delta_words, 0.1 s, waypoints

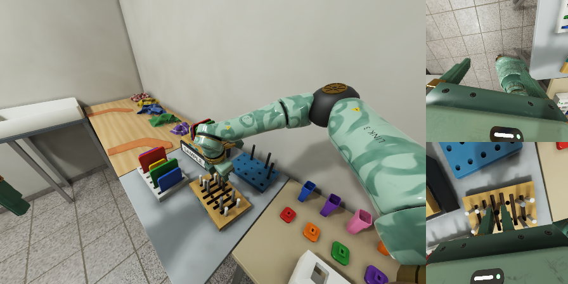R 40 418 365, 24 96 17, 57 0 -82, 18. L -411 249 121, 0 100 -1, 93 0 38, 110. Base. Head -22 35. Camera 531, 0 58 82, 100 0 0

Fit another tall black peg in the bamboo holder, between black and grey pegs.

R right 1 up 15 tipaway 0 L right 0 tipaway 1 B500501500 E499500
